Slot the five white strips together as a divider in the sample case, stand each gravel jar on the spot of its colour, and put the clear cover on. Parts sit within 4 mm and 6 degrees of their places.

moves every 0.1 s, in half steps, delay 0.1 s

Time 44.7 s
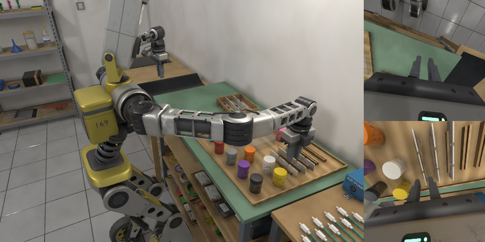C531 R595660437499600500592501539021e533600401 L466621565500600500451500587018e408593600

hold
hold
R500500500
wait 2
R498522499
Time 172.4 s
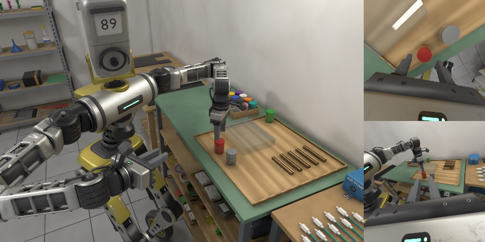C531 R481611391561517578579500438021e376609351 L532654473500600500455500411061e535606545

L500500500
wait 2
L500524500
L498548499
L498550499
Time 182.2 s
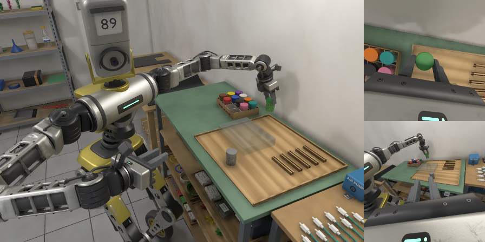C531 R481611391561517578579500438021e376609351 L601646534532594512534500406043e521603562

L400476573500450500500e430498556
L392492576499446502500e423502553
L390502575499444502500e419504546
L391504573501444503500
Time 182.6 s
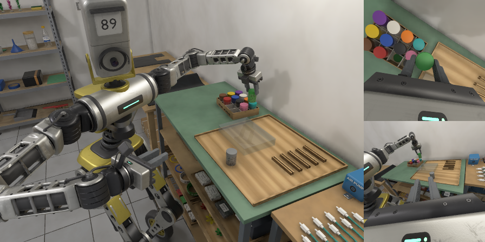C531 R481611391561517578579500439021e376609351 L579641549526594523567500426043e507602573

L398508568501448503500
L415514555500458500500
L450522532500474500500
L483526512
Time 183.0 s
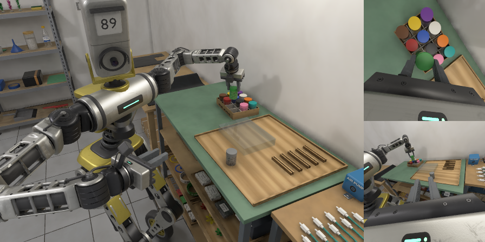C531 R481611391561517578579500439021e376609351 L559643562517594530588500453043e489602580

L499518502
hold
L500500500
hold
hold
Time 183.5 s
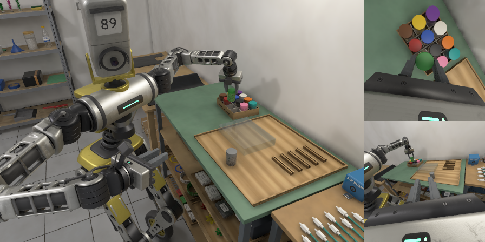C531 R481611391561517578579500438021e376609351 L559646563516594531589500454043e487602580

L500522500
L498544499e500506500
L498552499e497508501
L501550498
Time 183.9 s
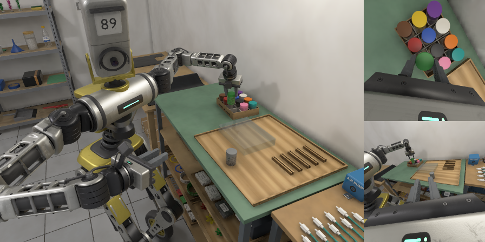C531 R481611391561517578579500438021e376609351 L558653563515594531589500454043e487602580

L500548500
L500544500
L500534500
L499522497
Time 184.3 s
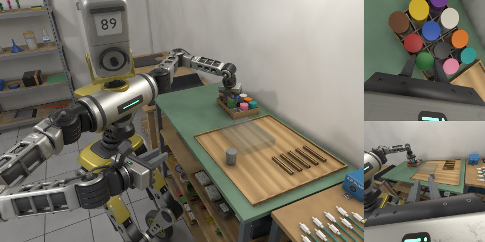C531 R481611391561517578579500438021e376609351 L559663563516594531589500454043e487602580

L499510497
hold
hold
L500500500
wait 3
L500500500500500500510
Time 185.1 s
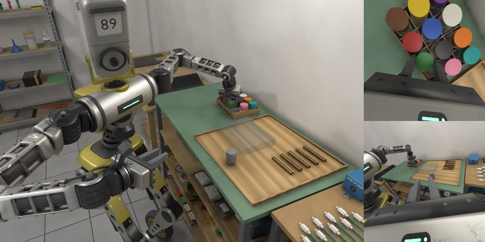C531 R481611391561517578579500438021e376609351 L558665563516594531589500454043e487602580

L500500500500500500509
hold
hold
L500498500
L500478500
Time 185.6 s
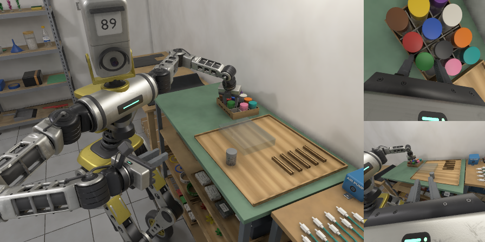C531 R481611391561517578579500438021e376609351 L558665563516594531589500454052e487602580

L499452497500502500509
L494442464497514503500
L490448422495532506500
L487468390494544508500e535506490
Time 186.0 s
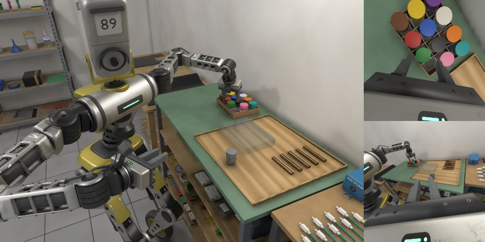C531 R481611391561517578579500438021e376609351 L558655557517594528585500448061e487602580

L483486373493552510500e545510488
L481494365491554509500e555506481
L479496365491554509500e568504472
L478496366492556512500
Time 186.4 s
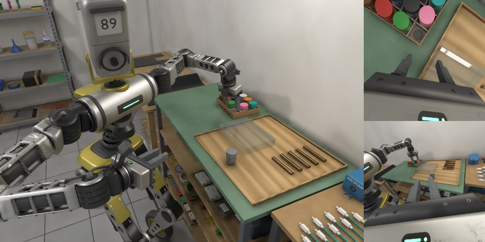C531 R481611391561517578579500438021e376609351 L554651530519597516559502419061e496603578

L480494367492556512500
L478494366494554513500
L477496368497554512500
L477496368499554513500
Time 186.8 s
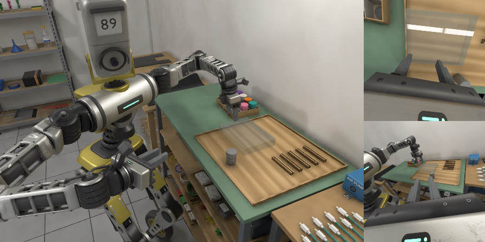C531 R481611391561517578579500438021e376609351 L549650500514599505520502402061e515603567

L477494368499554513500
Re500500500 L477494368500554513500e577496390
L476494370500554513500e566494385
L479502383499550511500e549498393
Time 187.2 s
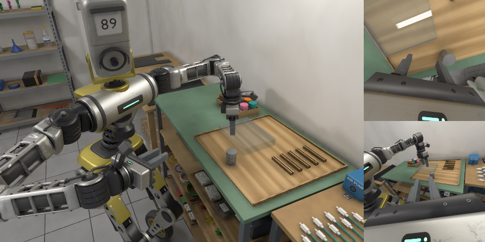C531 R481611391561517578579500438021e376609351 L545649471505600501479502402061e534603546

L482516401500542509500
L488526440499526506500
L496530476
L499522497
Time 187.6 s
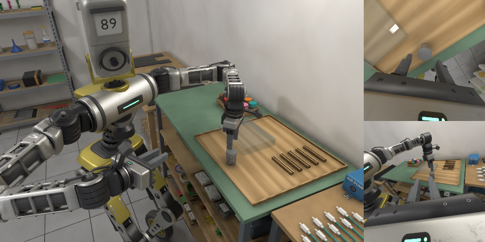C531 R481611391561517578579500438021e376609351 L541653454499600501454500411061e543604526

hold
hold
hold
hold
L502522501
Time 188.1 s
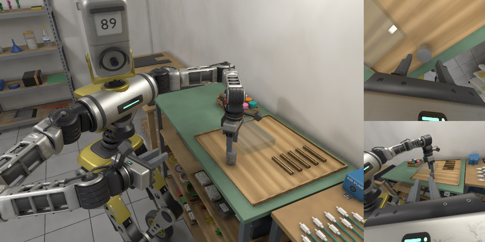C531 R481611391561517578579500438021e376609351 L541655454500600500454500411061e543605526

L502544501
L500548500
L500538500
L500522500
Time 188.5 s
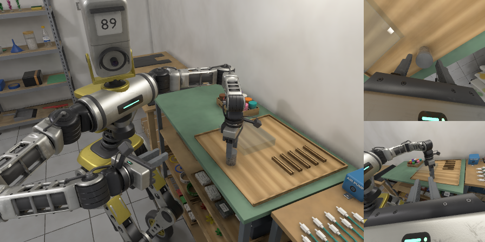C531 R481611391561517578579500438021e376609351 L541663454500600500455500411061e543608526

hold
hold
L500500500500500500477
hold
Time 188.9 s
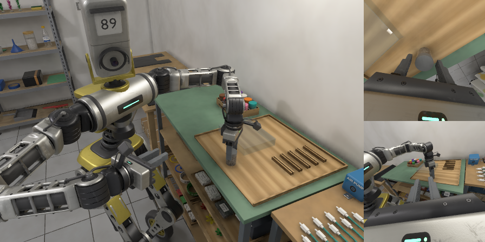C531 R481611391561517578579500438021e376609351 L542664454500600500455500411061e542609526

hold
hold
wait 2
L500470500
L500438500500502500500
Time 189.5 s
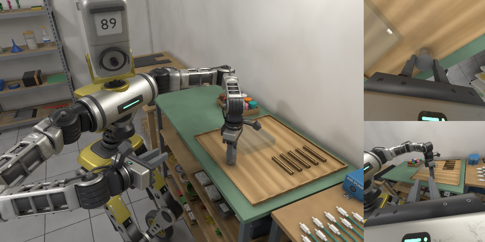C531 R481611391561517578579500438021e376609351 L541664454500600500455500411043e542609526

L500412504
L503404517500508500500
L513424557500528500500
L523456599500546500500
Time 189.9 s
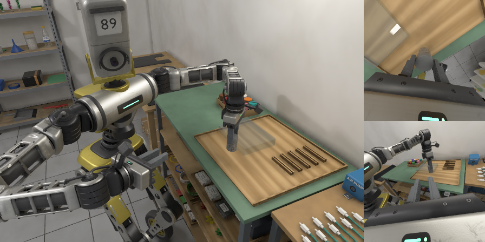C531 R481611391561517578579500438021e376609351 L542645457500600500449500414043e542603527

L527482623500556500500
L529494628500560500500
L529500628502560501500
L528500630502562501500
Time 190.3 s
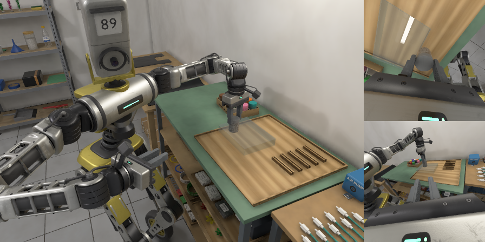C531 R481611391561517578579500439021e376609351 L547642480500600499422499438043e532602549

L528500630501562498500
L529498628501562498500
L529498628502562501500e428504557
L529500628502562501500e433508546
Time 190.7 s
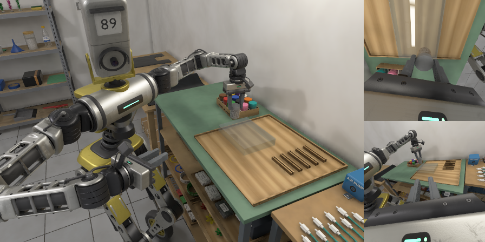C531 R481611391561517578579500438021e376609351 L554641512500600500401500484043e515602568

L528500630500562500500e439508538
L529500628501560498500e450502528
L528504616501556498500e460502519
L523510599503548499500e474500512
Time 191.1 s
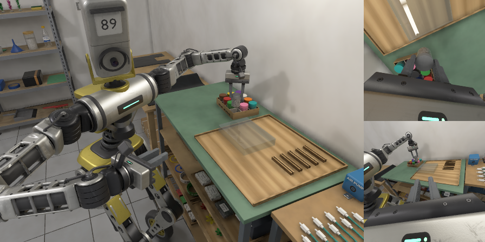C531 R481611391561517578579500439021e376609351 L559642537500600500403500524043e501603576

L513520559503530499500e483500508
L504528520e491500505
L502520501e497500503
Le500500500
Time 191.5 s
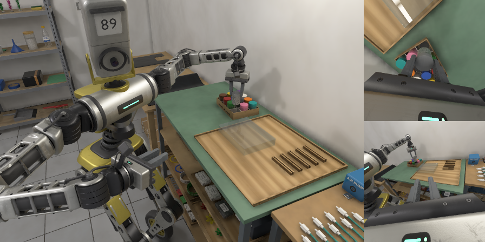C531 R481611391561517578579500438021e376609351 L562646551500600501411500545043e496604578

hold
hold
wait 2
L499520497
L499544497
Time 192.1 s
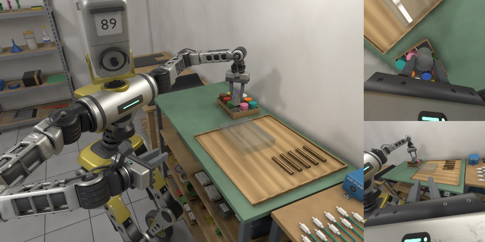C531 R481611391561517578579500438021e376609351 L562647550500600501411500545043e496604578

L499554502499502502500
L499552502
L500548500
L500542500e499506502
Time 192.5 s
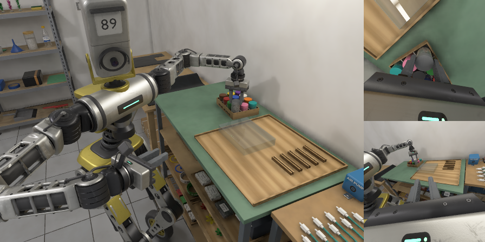C531 R481611391561517578579500438021e376609351 L562659550499600500411499546043e496603578

L500532500
L500522500
L500512500
hold
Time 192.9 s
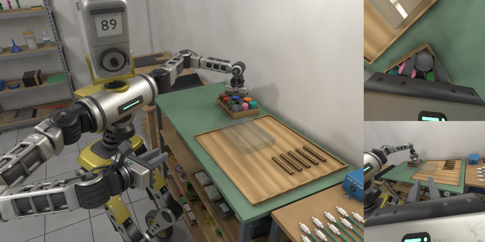C531 R481611391561517578579500438021e376610351 L562665550499600500411499546043e496604578

hold
L500500500
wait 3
L500500500500500500510
L500500500500500500509
hold
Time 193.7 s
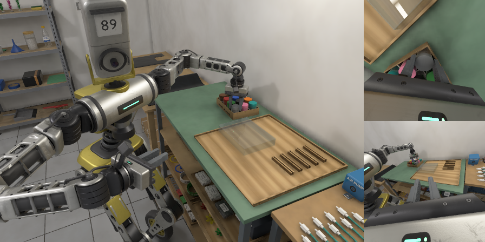C531 R481611391561517578579500438021e376610351 L562665550499600500411499546052e496604578

hold
hold
L500478500
L500450496500498500519
L493442464496492500500
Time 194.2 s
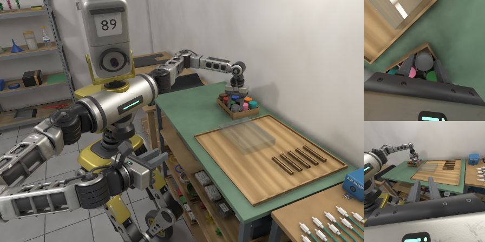C531 R481611391561517578579500438021e376610351 L562663551499600500411499546052e496604578

L483452422492482503500
L476470390489476506500
L472486375487472509500e541504484
L473492368485472509500e548506478
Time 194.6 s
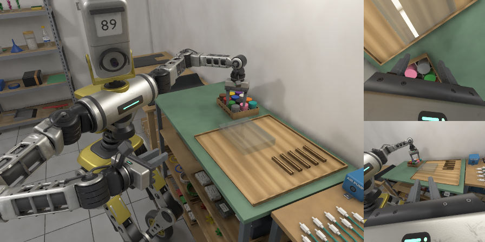C531 R481611391561517578579500438021e376610351 L559653535498600495406500535071e499603577

L473494367486470507500e549504474
L471494368486470507500
L471494368483470508500
L473494367483470508500
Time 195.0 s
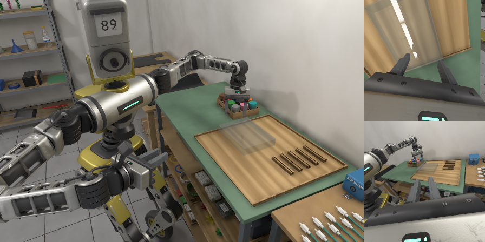C531 R481611391561517578579500438021e376610351 L553651506495599484401497514071e510604571

L473494367483470508500
L473494367486470507500
L473494367486470507500
Re500502500 L475492367483470508500e560494427
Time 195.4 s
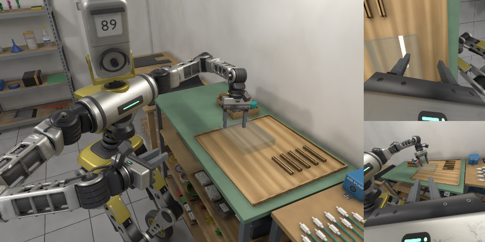C531 R481611391561517578579500438021e376610351 L547650477495596472401493493071e524604560

L474492369483470508500
L477492382486472507500
L483496399489478506500
L490496436492486503500
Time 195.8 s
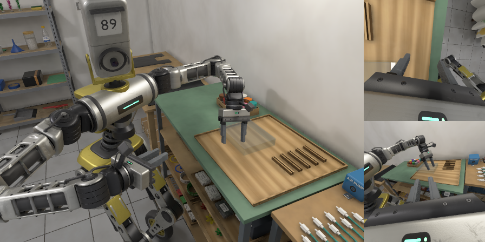C531 R481611391561517578579500438021e376610351 L542649449497592461405485473071e536603542

hold
L501500498498498499500
hold
L502500501
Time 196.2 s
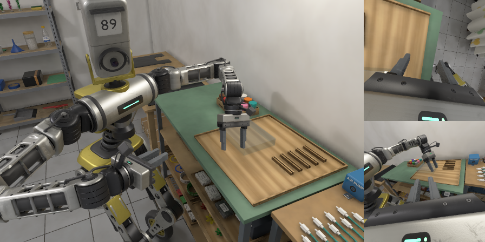C531 R481611391561517578579500438021e376610351 L540648441498591458407483467071e539604536

B500500504
B500500511
B500500520
B500500530
